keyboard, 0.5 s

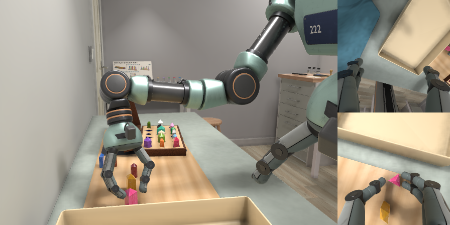R -83 295 559, 19 91 -36, -89 0 -46, 34, tips 0 -26 146, 12 25 147, -12 25 147. L 161 159 254, -4 97 26, -64 -23 74, 126, tips 0 75 145, 12 -74 147, -12 -74 147. Base. Camera 348, 0 21 98, 100 0 0

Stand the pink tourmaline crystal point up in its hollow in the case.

R> f7 s1 x6 thumb 0 5 0 index 0 -5 0 middle 0 -4 -1
